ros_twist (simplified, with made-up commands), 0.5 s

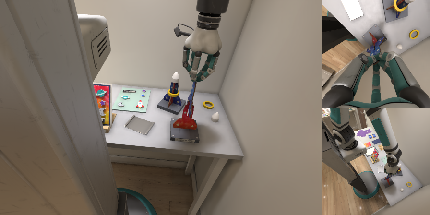R 237 -359 1113, 3 -1 -100, -18 -98 1, 2, tips 0 -6 145, 12 -4 146, 5 8 146, -7 9 146, -12 -6 145. Base. Camera -218 -194 1333, 78 -10 -61, -7 -99 7

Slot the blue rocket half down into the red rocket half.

twist: {linear: {x: 0.000, y: -0.002, z: -0.124}, angular: {x: -0.01, y: 0.00, z: 0.00}}
gripper: {position: 0.000}
thumb: {thumb_x: 0.000, thumb_y: 0.000, thumb_z: 0.000}
index: {index_x: 0.000, index_y: 0.000, index_z: 0.000}
middle: {middle_x: 0.000, middle_y: 0.000, middle_z: 0.000}
ring: {ring_x: 0.000, ring_y: 0.000, ring_z: 0.000}
little: {little_x: 0.000, little_y: 0.000, little_z: 0.000}
cmd_vel: {linear: {x: 0.000, y: 0.000}, angular: {z: 0.000}}
